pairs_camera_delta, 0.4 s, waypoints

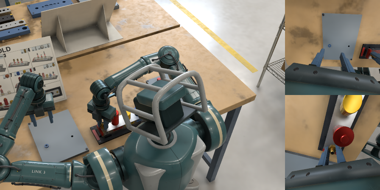R -166 127 1384, -3 70 71, 86 38 -33, 21. L -384 101 1270, -3 69 72, 95 -20 23, 50. Base. Camera 1138, 3 -70 -72

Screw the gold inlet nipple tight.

R: position x=+0 y=-1 z=+0 rotation rx=-1.8 ry=+35.5 rz=+35.8 grip=-21 | L: position x=+0 y=+0 z=+1 rotation rx=-0.3 ry=+0.1 rz=-0.2 | base forward=+0 left=+0 turn_left=+0.0
